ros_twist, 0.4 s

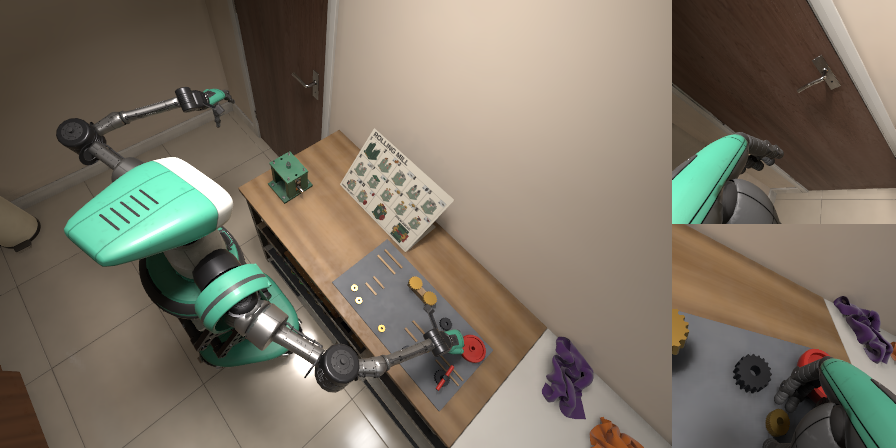R 505 -673 23, 0 0 -100, 86 -50 0, 35, tips 15 22 125, 23 72 125, 6 72 125, -10 40 66, -21 39 60. L 384 485 258, 18 11 -98, -85 -48 -21, 96, tips 15 12 123, 21 -106 124, 4 -106 125, -13 -107 122, -28 -104 102. Base. Camera 46 -489 1187, 35 31 -88, 76 -64 7

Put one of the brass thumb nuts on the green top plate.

right_twist: {linear: {x: 0.000, y: 0.000, z: 0.000}, angular: {x: 0.00, y: 0.00, z: 0.00}}
right_gripper: {position: 0.024}
right_thumb: {thumb_x: 0.000, thumb_y: 0.015, thumb_z: 0.000}
right_index: {index_x: -0.002, index_y: -0.012, index_z: -0.001}
right_middle: {middle_x: 0.000, middle_y: -0.013, middle_z: 0.000}
right_ring: {ring_x: 0.000, ring_y: 0.000, ring_z: 0.000}
right_little: {little_x: 0.000, little_y: 0.000, little_z: 0.000}
left_twist: {linear: {x: 0.000, y: 0.000, z: 0.000}, angular: {x: 0.00, y: 0.00, z: 0.00}}
left_gripper: {position: 0.096}
left_thumb: {thumb_x: 0.000, thumb_y: 0.000, thumb_z: 0.000}
left_index: {index_x: 0.000, index_y: 0.000, index_z: 0.000}
left_middle: {middle_x: 0.000, middle_y: 0.000, middle_z: 0.000}
left_ring: {ring_x: 0.000, ring_y: 0.000, ring_z: 0.000}
left_little: {little_x: 0.000, little_y: 0.000, little_z: 0.000}
cmd_vel: {linear: {x: 0.000, y: 0.000}, angular: {z: 0.000}}
